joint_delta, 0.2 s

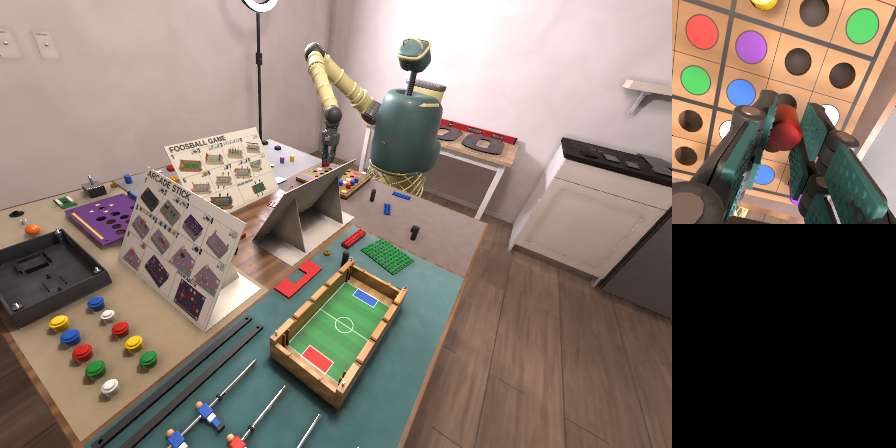R joints 131 26 50 114 -61 -61 52, 649 -39 96, 1 1 -100, 26 -97 0, 22. Torso joints 443. Base. Camera 1702 946 667, -64 -52 -56, -69 71 13

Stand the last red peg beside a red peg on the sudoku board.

R499499498500498502501494
